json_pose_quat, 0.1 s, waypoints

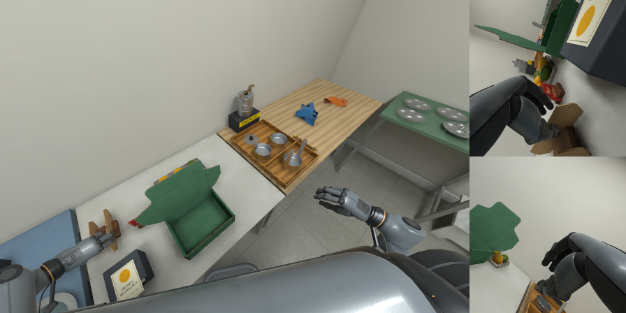R 308 -366 226, 59 48 -65, 44 48 76, 26, tips 16 25 124, 25 68 125, 6 68 124, -13 40 66. L 342 471 76, 55 7 -83, -41 89 -20, 27, tips 16 -25 124, 25 -68 125, 6 -68 124, -13 -40 67. Base. Camera 126 -13 770, 62 -11 -77, -17 -98 0
{"right": {"position": [0.308, -0.366, 0.226], "rotation": [0.197, 0.349, 0.838, 0.370], "gripper": 0.026, "thumb": [0.016, 0.025, 0.124], "index": [0.025, 0.068, 0.125], "middle": [0.006, 0.068, 0.124], "ring": [-0.013, 0.040, 0.066]}, "left": {"position": [0.342, 0.471, 0.076], "rotation": [0.288, -0.234, 0.928, -0.035], "gripper": 0.027, "thumb": [0.016, -0.025, 0.124], "index": [0.025, -0.068, 0.125], "middle": [0.006, -0.068, 0.124], "ring": [-0.013, -0.040, 0.067]}, "base": [0.000, 0.000, 0.000]}

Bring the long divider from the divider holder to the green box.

{"right": {"position": [0.307, -0.366, 0.226], "rotation": [0.191, 0.351, 0.837, 0.374], "thumb": [0.017, 0.025, 0.123], "ring": [-0.013, 0.040, 0.067]}, "left": {"position": [0.344, 0.473, 0.058], "rotation": [0.288, -0.234, 0.928, -0.034], "gripper": 0.026, "thumb": [0.017, -0.025, 0.123]}, "base": [0.000, 0.000, -0.001]}
